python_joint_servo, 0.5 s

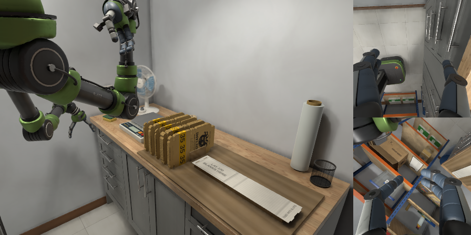R joints -25 55 121 18 102 24, 314 -216 1514, -34 -65 -68, 73 28 -63, 36, tips 0 -27 145, 12 26 147, -12 26 147. L joints 54 14 87 37 -83 115, 439 592 927, 3 2 -100, 98 -22 2, 126, tips 0 75 145, 12 -74 147, -12 -74 147. Torso joints 730. Base. Camera -21 -794 1538, 65 67 -36, 72 -69 0
right.servo_j([-0.437, 0.951, 2.104, 0.317, 1.776, 0.416])
right.gripper.move(0.036)
right.move_thumb(0.000, -0.027, 0.145)
right.move_index(0.012, 0.026, 0.147)
right.move_middle(-0.012, 0.026, 0.147)
left.servo_j([0.935, 0.250, 1.523, 0.647, -1.440, 2.004])
left.gripper.move(0.126)
left.move_thumb(0.000, 0.075, 0.145)
left.move_index(0.012, -0.074, 0.147)
left.move_middle(-0.012, -0.074, 0.147)
torso.move(0.730)
base.move(0.000, 0.000, 0.000)

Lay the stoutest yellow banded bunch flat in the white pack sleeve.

right.servo_j([-0.549, 0.720, 2.127, 0.471, 1.624, 0.569])
right.gripper.move(0.033)
right.move_thumb(0.000, -0.026, 0.146)
right.move_index(0.012, 0.024, 0.146)
right.move_middle(-0.012, 0.024, 0.146)
